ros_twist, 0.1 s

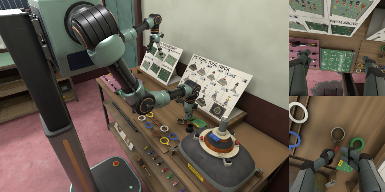R 533 -229 72, 10 8 -99, 90 41 12, 16, tips 0 -17 145, 12 16 146, -12 16 146. L 657 238 323, 0 0 -100, 0 -100 0, 126, tips 0 75 145, 12 -74 147, -12 -74 147. Base. Camera -96 -715 760, 46 69 -56, 81 -58 -4

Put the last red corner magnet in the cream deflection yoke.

right_twist: {linear: {x: 0.000, y: 0.000, z: 0.000}, angular: {x: 0.00, y: 0.00, z: 0.00}}
right_gripper: {position: 0.016}
right_thumb: {thumb_x: 0.000, thumb_y: 0.000, thumb_z: 0.000}
right_index: {index_x: 0.000, index_y: 0.000, index_z: 0.000}
right_middle: {middle_x: 0.000, middle_y: 0.000, middle_z: 0.000}
left_twist: {linear: {x: 0.000, y: 0.000, z: 0.000}, angular: {x: 0.00, y: 0.00, z: 0.00}}
left_gripper: {position: 0.126}
left_thumb: {thumb_x: 0.000, thumb_y: 0.000, thumb_z: 0.000}
left_index: {index_x: 0.000, index_y: 0.000, index_z: 0.000}
left_middle: {middle_x: 0.000, middle_y: 0.000, middle_z: 0.000}
cmd_vel: {linear: {x: 0.000, y: 0.000}, angular: {z: 0.00}}
